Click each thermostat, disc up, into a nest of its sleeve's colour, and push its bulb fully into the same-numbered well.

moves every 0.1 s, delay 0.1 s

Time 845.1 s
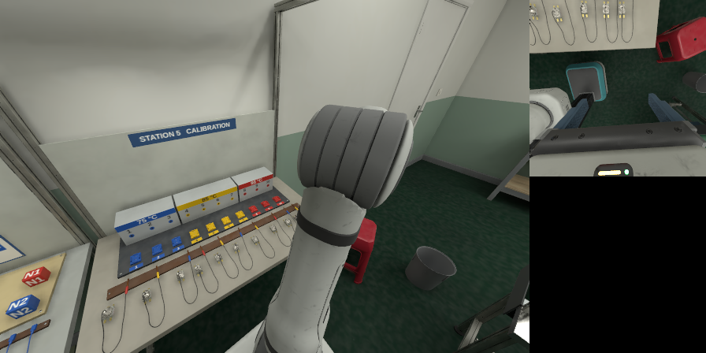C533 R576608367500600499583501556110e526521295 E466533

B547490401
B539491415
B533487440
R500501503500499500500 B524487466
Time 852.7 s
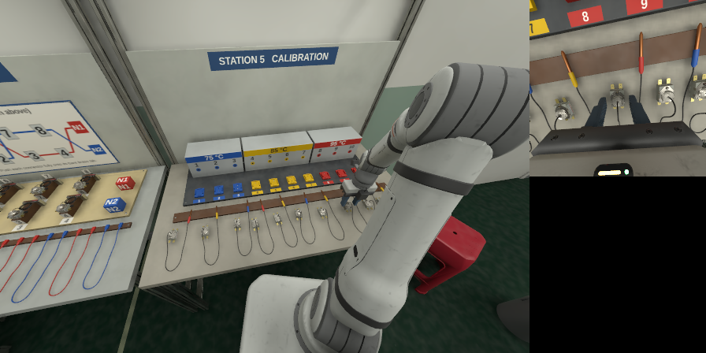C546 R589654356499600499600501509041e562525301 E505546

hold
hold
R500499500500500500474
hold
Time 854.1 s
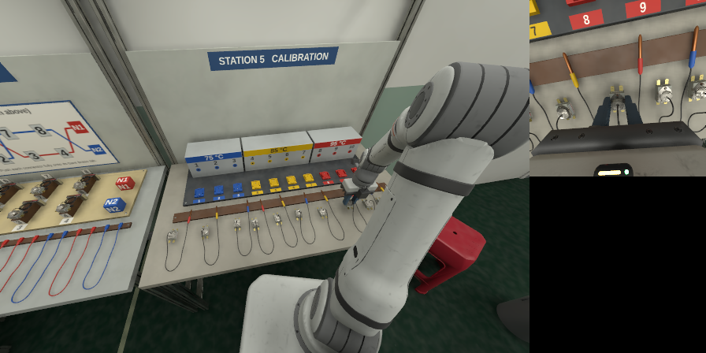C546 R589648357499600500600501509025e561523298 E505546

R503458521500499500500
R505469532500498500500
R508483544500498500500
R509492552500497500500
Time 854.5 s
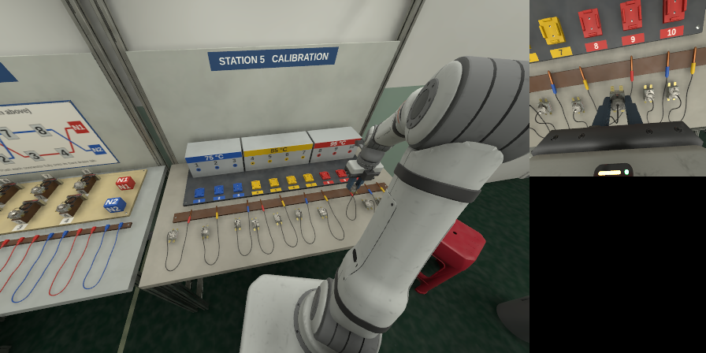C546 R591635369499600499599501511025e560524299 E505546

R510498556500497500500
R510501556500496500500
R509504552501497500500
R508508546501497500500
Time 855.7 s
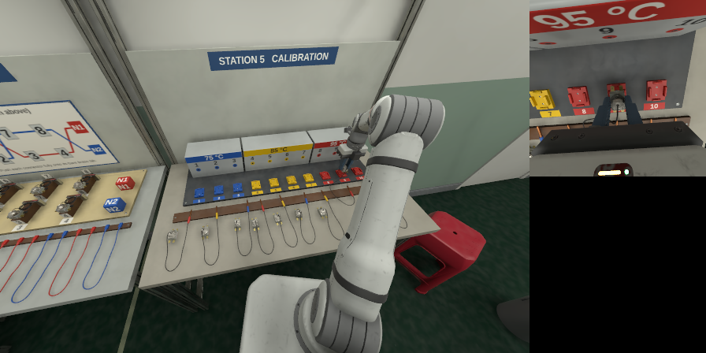C546 R597646403499600500598501518025e568543326 E505546

hold
R499504499
R498508499500500499500
R499511499
R500511500
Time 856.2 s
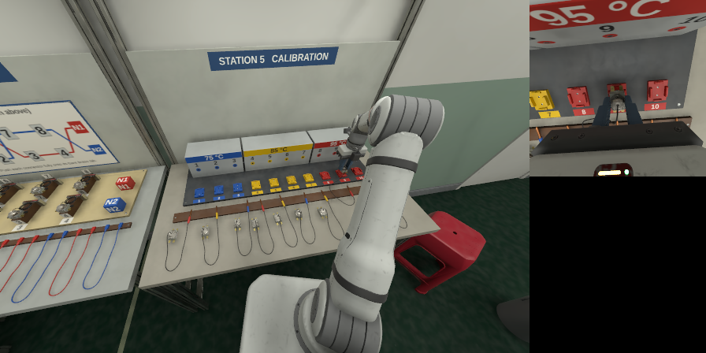C546 R597648403500600500598500518025e568544327 E505546

R500511500
R500511500
R500511500
R500515500
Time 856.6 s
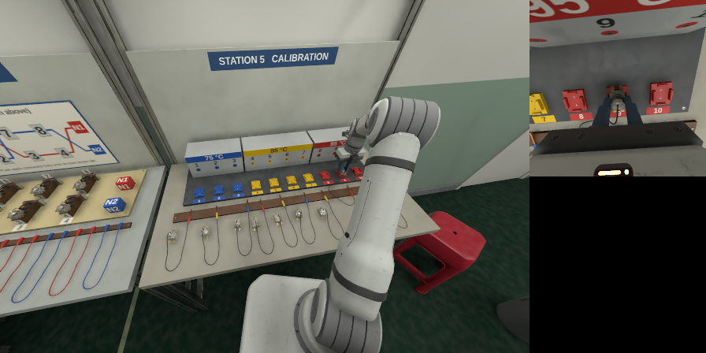C546 R597651403500600500598500518025e568545328 E505546

R500515500
hold
hold
R500508500
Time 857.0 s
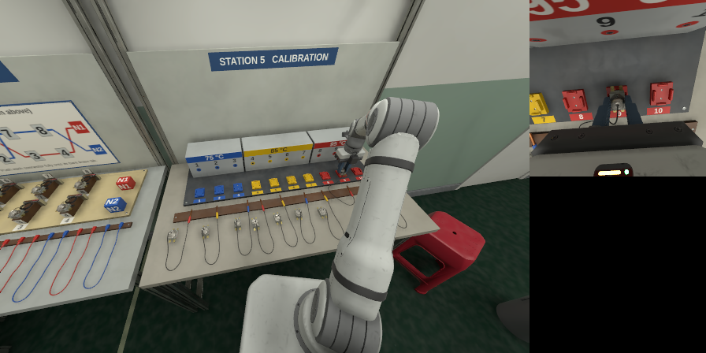C546 R597652403500600500598500518025e568545329 E505546

R500503500
R500501500
R500501500500500500511
hold
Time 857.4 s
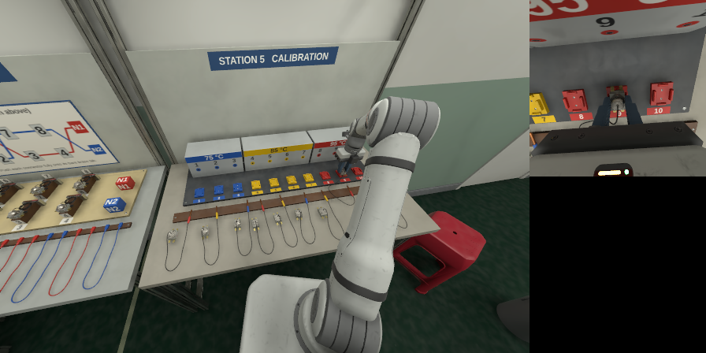C546 R597652403500600500598500518025e568545328 E505546

R500500500
hold
R500496499
R500486499
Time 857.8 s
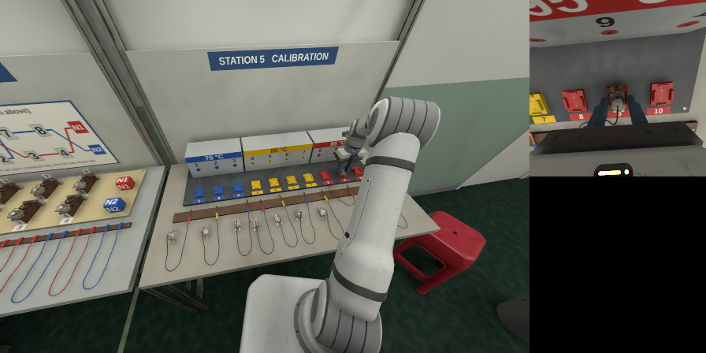C546 R597652403500600500598500518036e568545328 E505546

R500475498
R501467494
R501468488500500500488
R502479477501502500500
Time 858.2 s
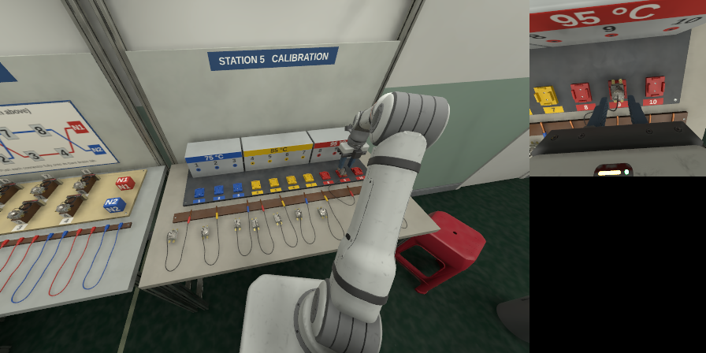C546 R597642401500600500598500518036e567542324 E505546

R503491465503504500500
R504501455504506501500
R504505452504507501500
R504511457503506500500
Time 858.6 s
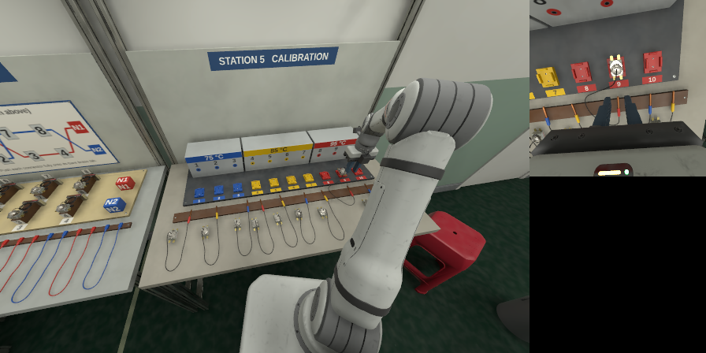C546 R598639384499600505599500510024e565530310 E505546

R503515465502504500500
R502517473502503500500
R502515480
R501510489501502500500
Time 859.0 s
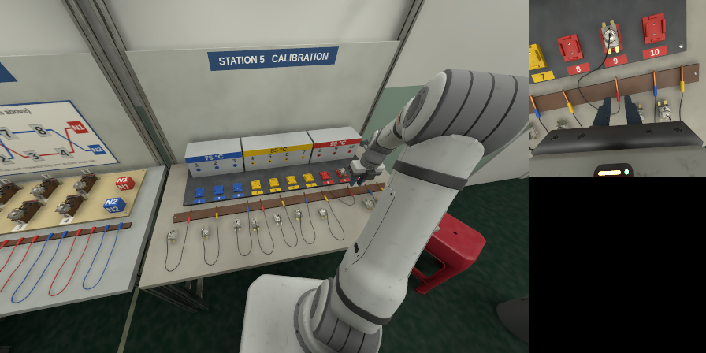C546 R599645373500600508600500506024e565527304 E505546

R500504496500501500500
hold
hold
hold
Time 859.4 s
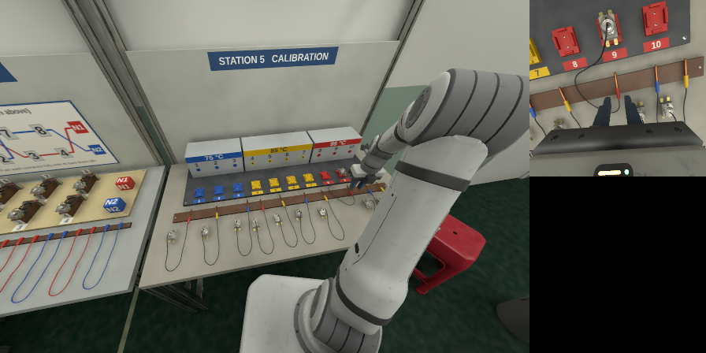C546 R599646371500600508600500505024e565527304 E505546

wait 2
R501508499500498500493
R501517498500497500500
R500522498500496501500
R500520499
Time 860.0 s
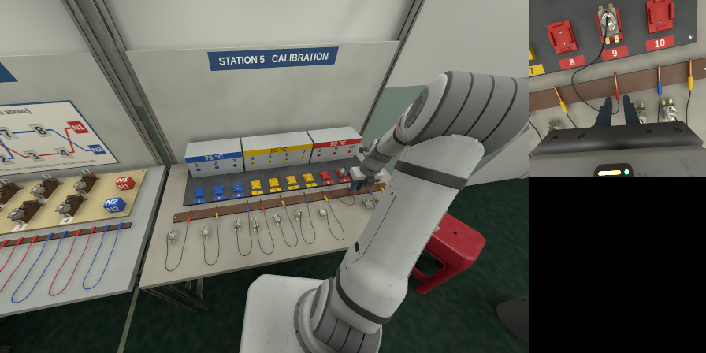C546 R599650371499600508600500507017e566528305 E505546

R500516499500498500500
R500513500
R500508500
hold
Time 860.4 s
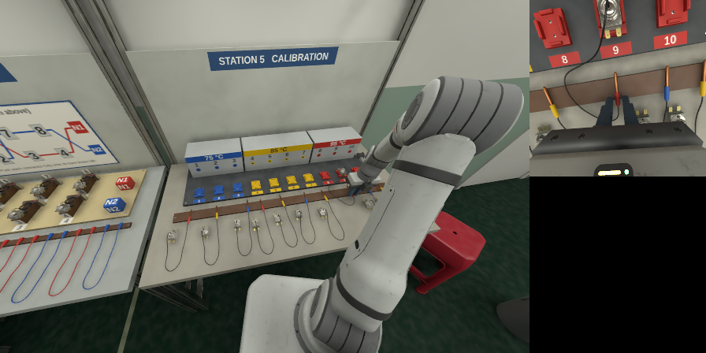C546 R599657371499600508600500510017e569531309 E505546

hold
R500499500500500500483
hold
hold
hold
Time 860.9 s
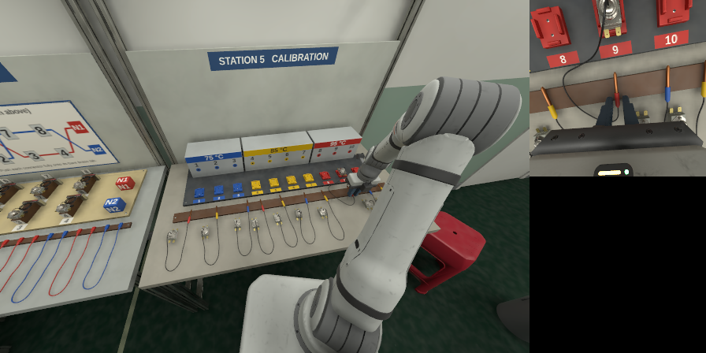C546 R599657371499600508600500510010e569531309 E505546

hold
hold
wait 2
R500488500
R499475501
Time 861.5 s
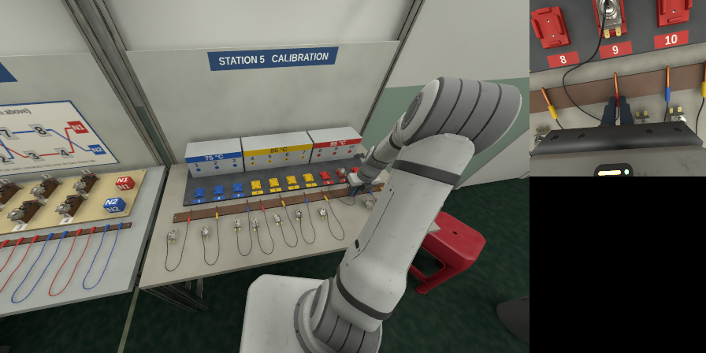C546 R599657371499600508600500510007e569531309 E505546

R499463505
R499461512
R498468526500498500500
R496478539500497500500
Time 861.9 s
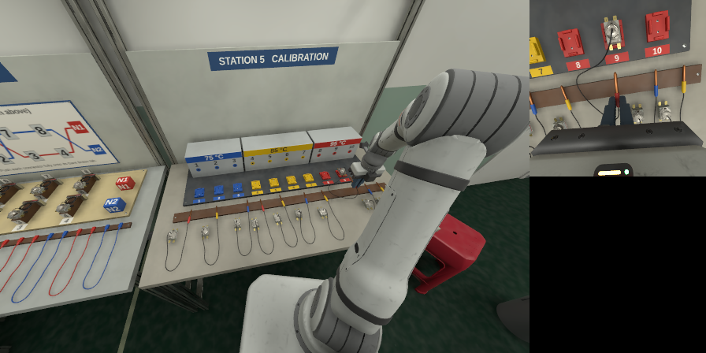C546 R599643374499600508599500510007e565527304 E505546

R495488550500496500500
R495494555500495500500
R495501553500496500500
R495507547501497500500
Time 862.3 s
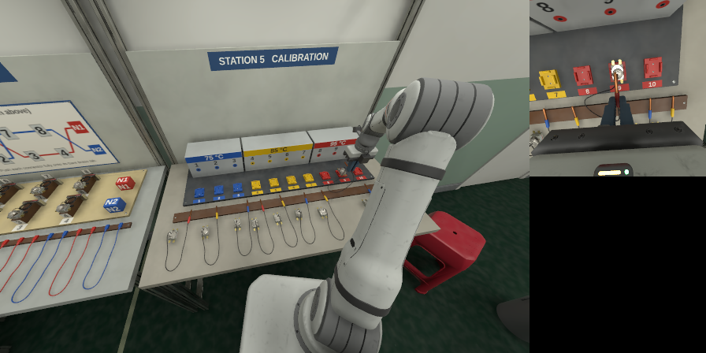C546 R597638396499600507599500517007e566535317 E505546

R495513539
R496516532
R496513526
R497507520
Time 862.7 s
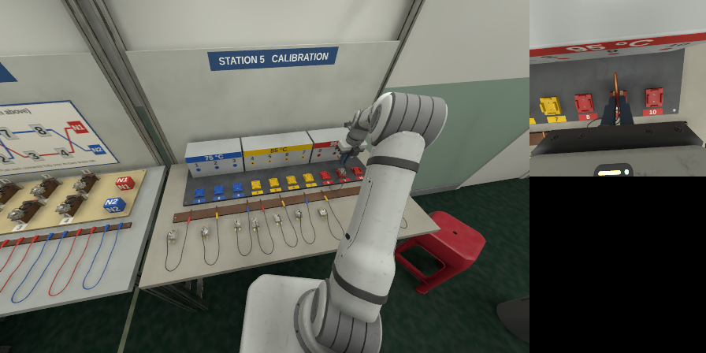C546 R595644409498600508598500518007e567542325 E505546

R498501511
R499500504
hold
hold
R500500500
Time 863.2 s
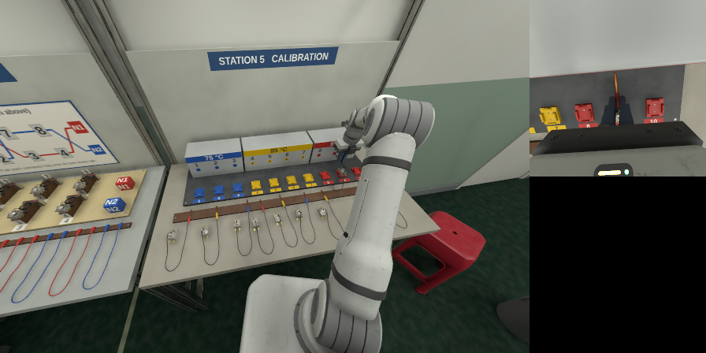C546 R595645413498600508598500518007e567546329 E505546

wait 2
R499500502
R499501504
R499501508
R499500510
R498500511
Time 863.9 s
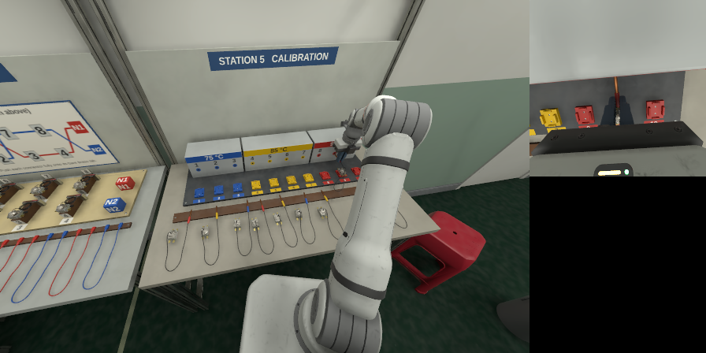C546 R595645415498600508598500518007e567547330 E505546

R498500511
R498500512
R498500513
R497500515
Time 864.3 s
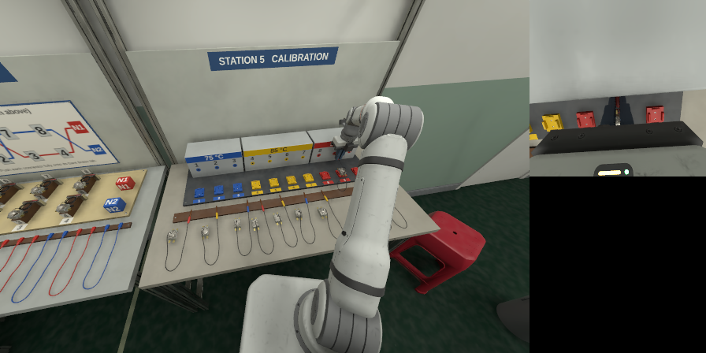C546 R594645419498600507598500518007e567550333 E505546

R497500516
R496500518
R496500520
R496500517
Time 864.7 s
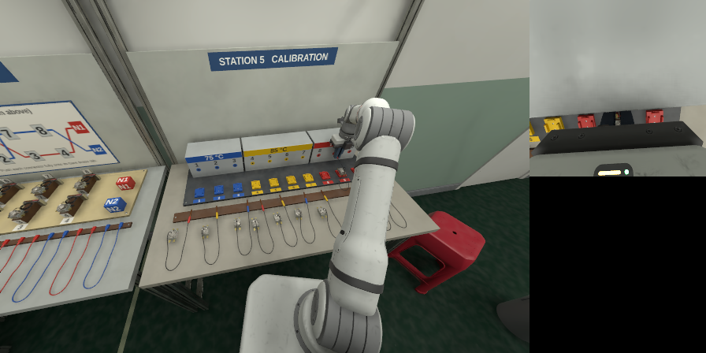C546 R593645423499600505598500518007e567554337 E505546

R497500512503500501500
hold
hold
R499500506
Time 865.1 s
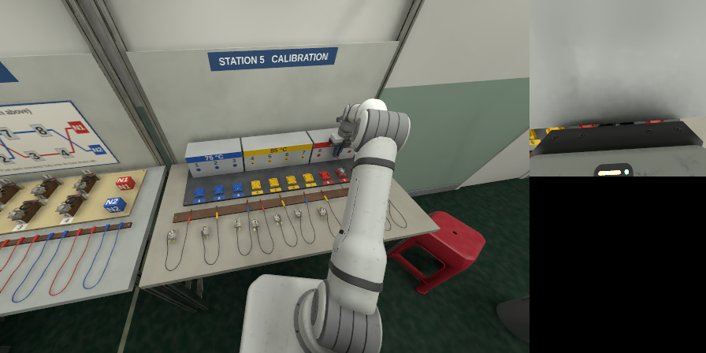C546 R593645425498600505598501518007e567556338 E505546

R499500503503500500510
R500500502503500500506
hold
hold
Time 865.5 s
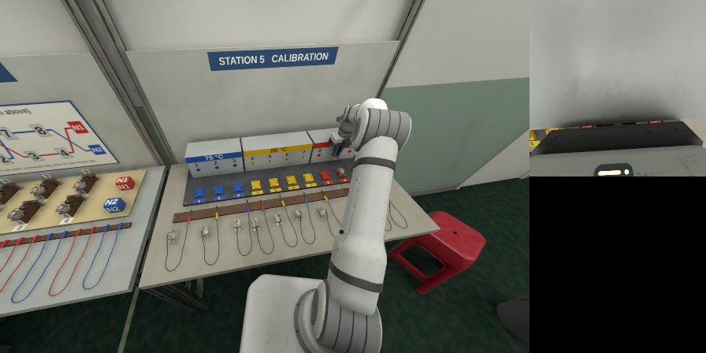C546 R593645425498600507598500518016e567555337 E505546

R500499498
R501500490
R503500482
R504499478
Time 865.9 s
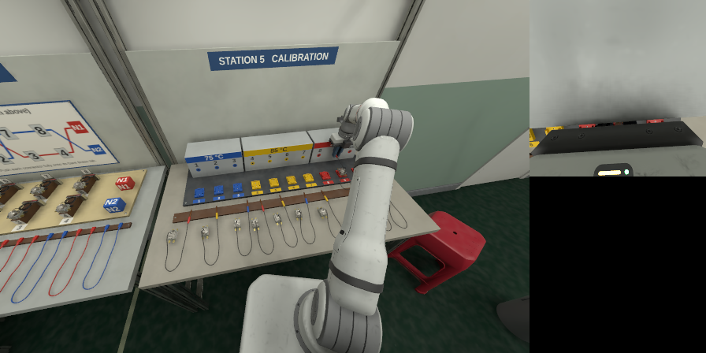C546 R593645423498600508598500518013e567553336 E505546

R504500481
R503500488
R501500495499500500488
R500499500
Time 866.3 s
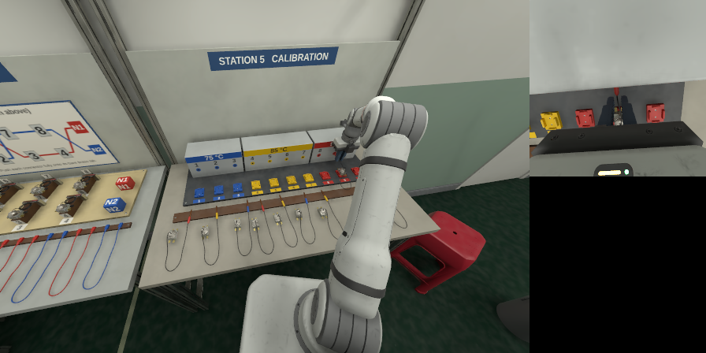C546 R594645416498600508598500518013e567548331 E505546

R499500501
R500500501
R500500502
R499500506
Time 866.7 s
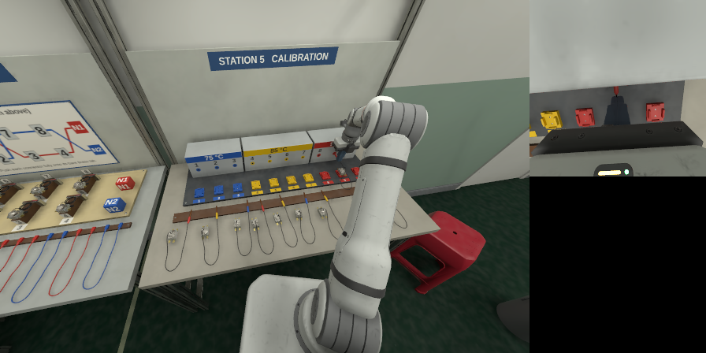C546 R594645416498600507598501518000e567548331 E505546

R497500511
R496500515
R496500517
R496500516
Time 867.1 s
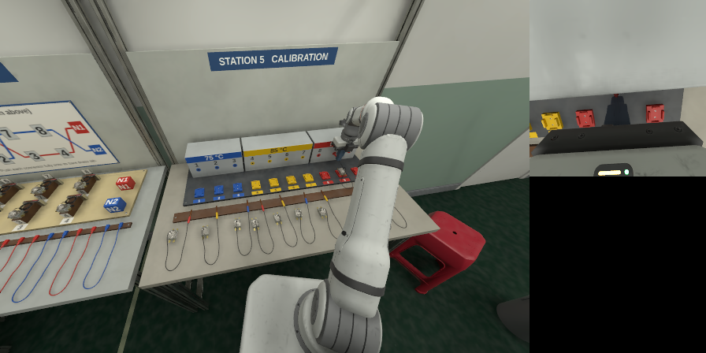C546 R594645418498600506598501518000e567551334 E505546

hold
hold
R498500507
R498500503504500500520
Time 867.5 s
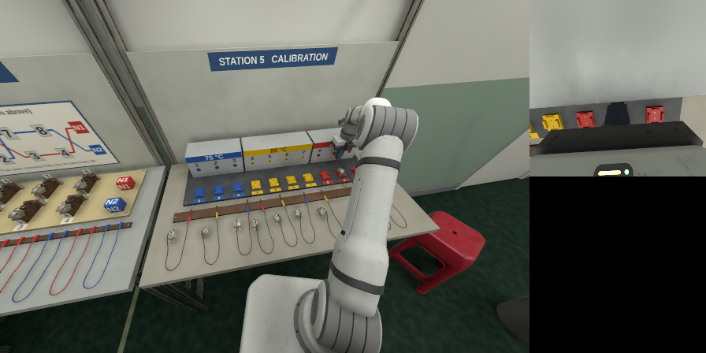C546 R594645420498600504598501518000e567552336 E505546

R499500501
hold
hold
R500497498
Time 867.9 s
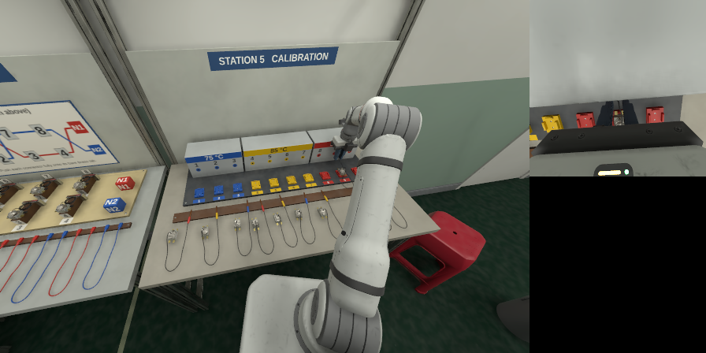C546 R594645419499600507598500518020e567550333 E505546

R501489493
R500481487
R496481478
R490485469499499500520
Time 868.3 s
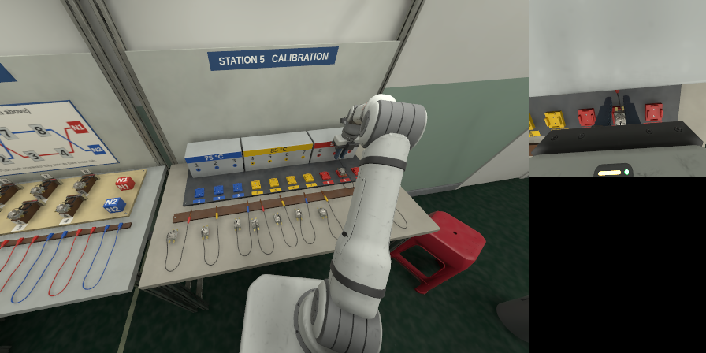C546 R594642417498600508598500518020e566547330 E505546

R483492459
R478496453498498500500
R474499449
R474500448498498500500
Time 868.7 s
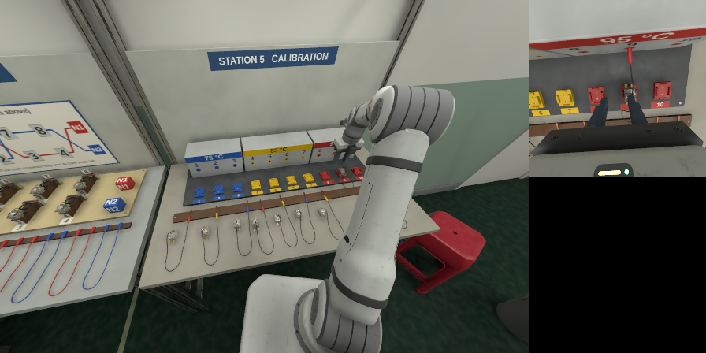C546 R587638399498600506598500520040e560533316 E505546

R474500448497499500500
R475500448497498499500
R475500448
R475501449498498500500
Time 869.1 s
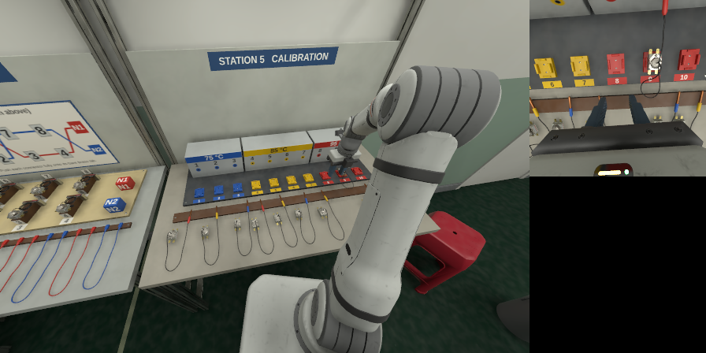C546 R576638378499600504598500522040e554524301 E505546

R476504452497499500500
R478509456497499500500
R480513460498499500500
R482515463
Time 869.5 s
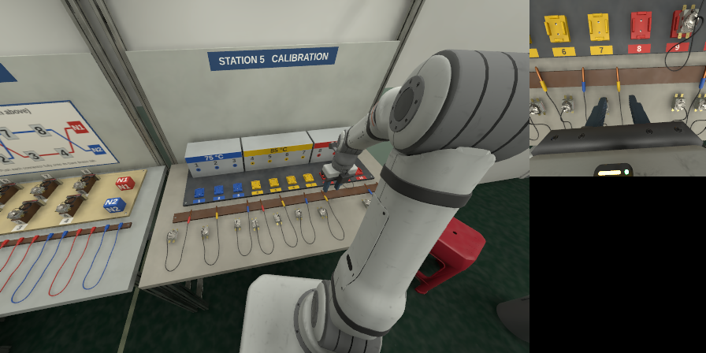C546 R568639361500600501597500523040e550520292 E505546

R486514470498499500500
R489512478
R494507489
hold
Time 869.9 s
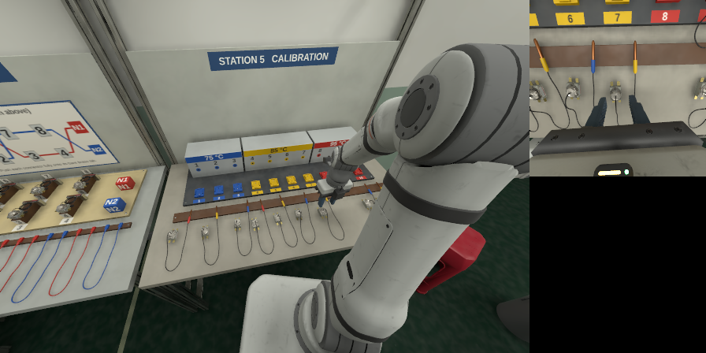C546 R562645349500600500597500524040e548518287 E505546

hold
hold
hold
R500507500
R501514501500501500500
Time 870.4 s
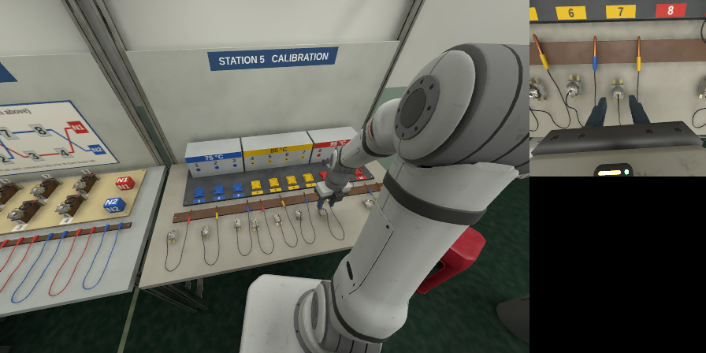C546 R561646348500600499597500524040e548518287 E505546

R501520501500502500500
R500520500
R500518499
R500514500
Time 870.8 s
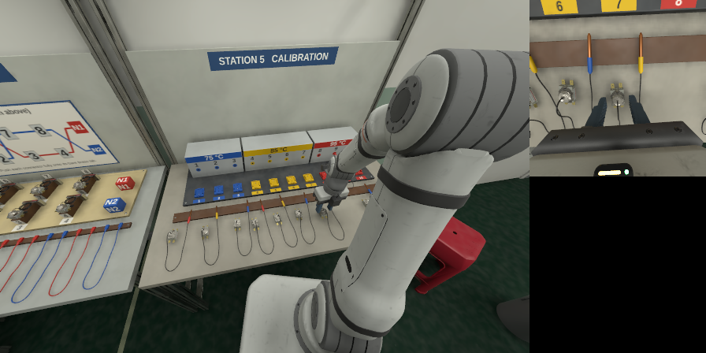C546 R561653348500600499597500523040e549520292 E505546

hold
R500503500
R500500500
R500500500500500500474
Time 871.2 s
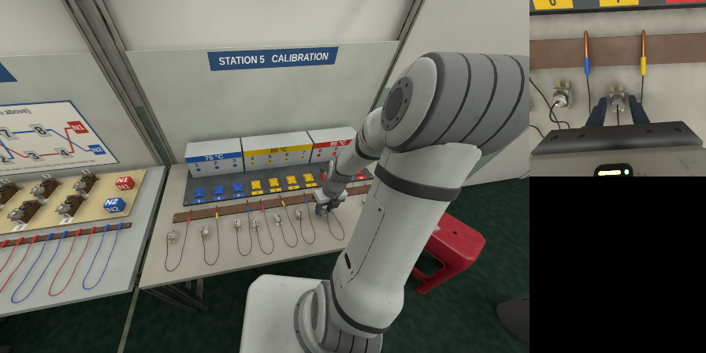C546 R562656348500600499597500523040e550521296 E505546

hold
hold
hold
hold
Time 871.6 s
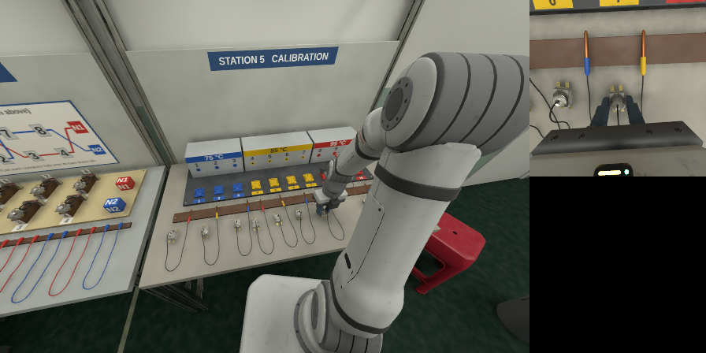C546 R561656348500600499597500523026e550521296 E505546

hold
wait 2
R500488501
R499475503
R499461506
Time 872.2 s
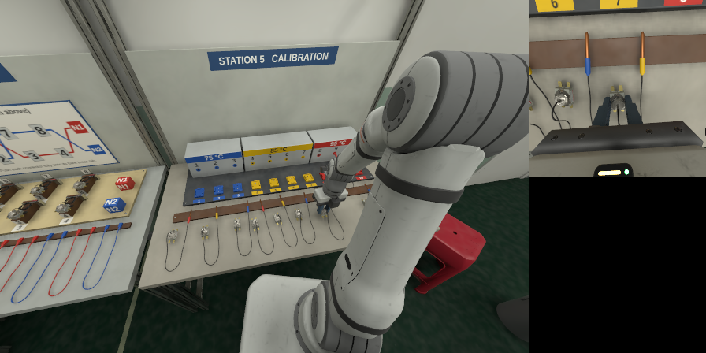C546 R561652349500600499597500523025e549520292 E505546

R498455511
R497458521
R495468531500501500500
R494483544500502500500
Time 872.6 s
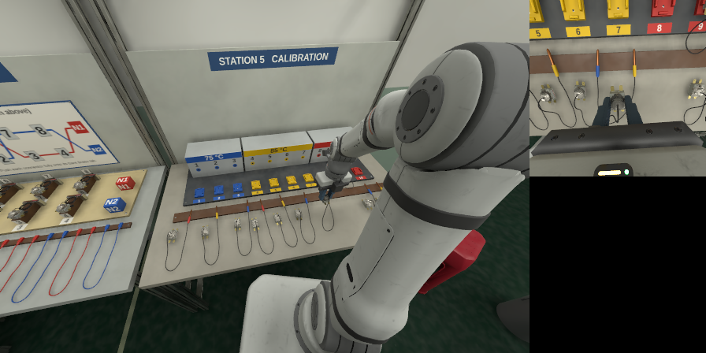C546 R560636357500600499597500522025e547518286 E505546

R492493552
R492499557500502500500
R492500557
R493503552501502500500
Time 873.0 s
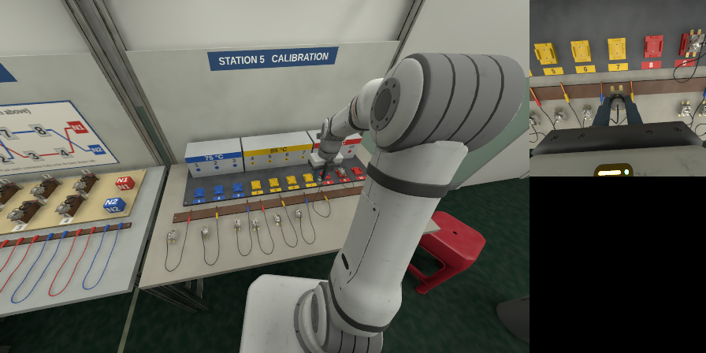C546 R558634375500600499598500520025e547522297 E505546

R493508546501502501500
R495516535
R496523525
R498525514
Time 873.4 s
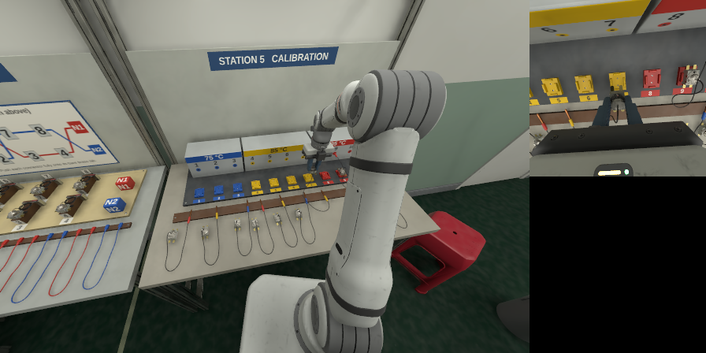C546 R555640393499600499598501518025e548531315 E505546

R499522508
R500513503
hold
hold
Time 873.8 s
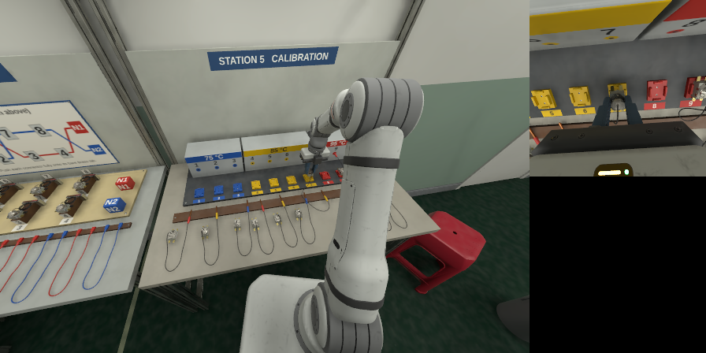C546 R555646395499600499598501518025e548534319 E505546

hold
hold
R500504499500500499500
R500509499
R500512499
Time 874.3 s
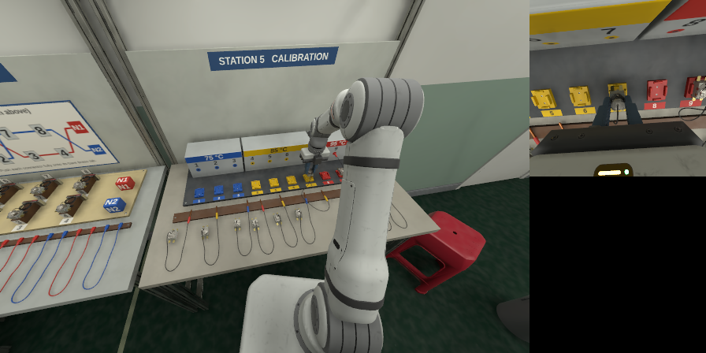C546 R555646395500600500598500518025e548534319 E505546

R501512499
R501511499
R500511500
R500511500
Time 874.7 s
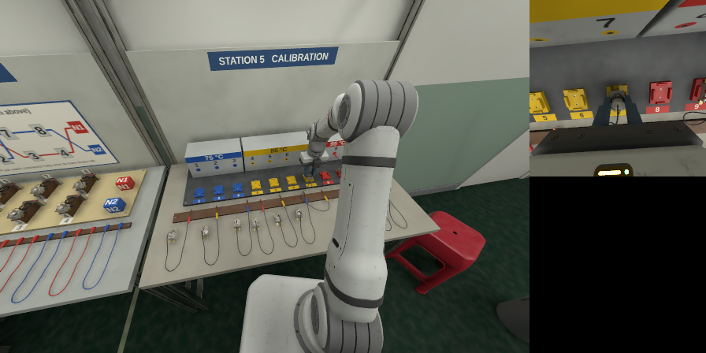C546 R555651395500600500598500518025e548535321 E505546

R500515500
R500516500
hold
hold
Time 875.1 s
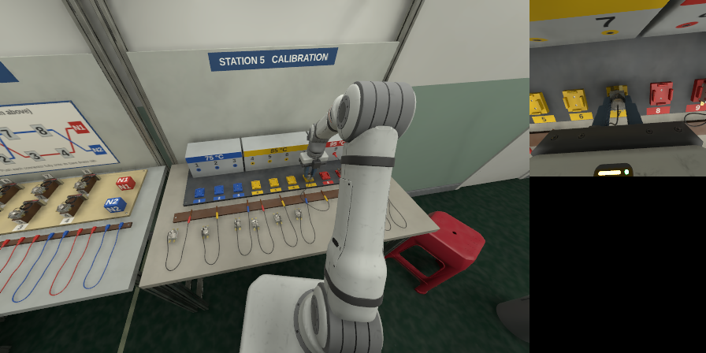C546 R555652396500600500598500518025e548536323 E505546

R500508499
R500503499
R500501499
R500501499499500500511
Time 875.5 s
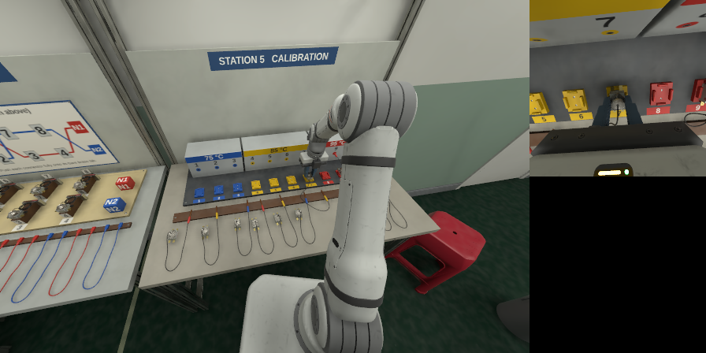C546 R555651395500600500598500518025e548535322 E505546

hold
R500500499
hold
R500496500
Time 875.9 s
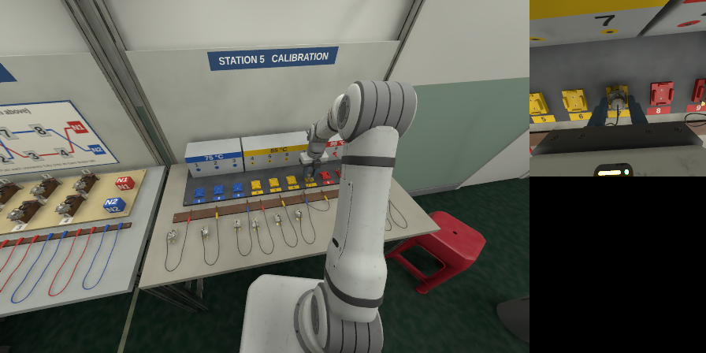C546 R555652395500600499598500518036e548535322 E505546

R500488499
R500479498
R501471496
R503470493500500500488
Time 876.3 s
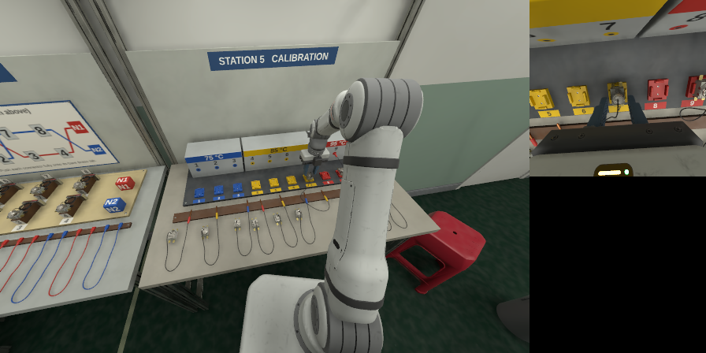C546 R555646394500600499598500518036e548534319 E505546

R506476487501500500500
R510486478502500500500
R516496467503500501500
R520501460503500501500
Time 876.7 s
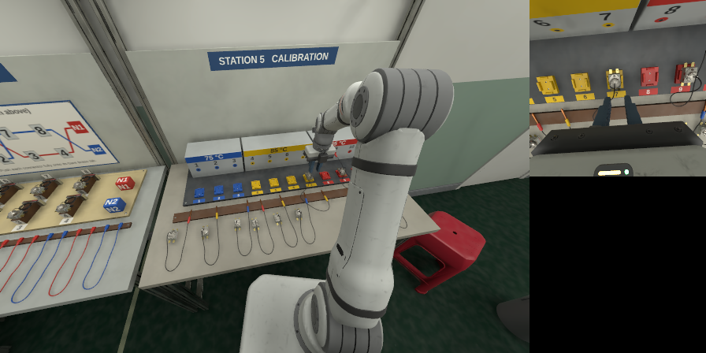C546 R558638388500600501598500518024e548528311 E505546

R520505460503499501500
R518508464503499500500
R515513470
R513515474502500500500
